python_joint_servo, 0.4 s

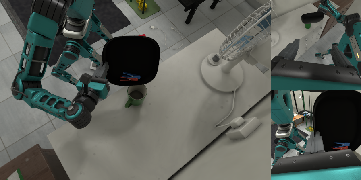R joints -28 47 54 112 -41 103 -77, 250 -348 180, 13 96 -25, 98 -8 20, 3. L joints 91 36 -41 100 -55 89 -17, 360 52 401, -13 -79 -60, -99 15 2, 94. Torso joints 137. Camera 377 -630 754, 0 35 -94, 99 16 6
right.servo_j([-0.490, 0.829, 0.939, 1.949, -0.713, 1.796, -1.349])
right.gripper.move(0.003)
left.servo_j([1.588, 0.625, -0.719, 1.751, -0.953, 1.545, -0.304])
left.gripper.move(0.094)
torso.move(0.137)

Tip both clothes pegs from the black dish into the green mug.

right.servo_j([-0.459, 0.815, 0.880, 1.852, -0.613, 1.810, -1.345])
right.gripper.move(0.000)
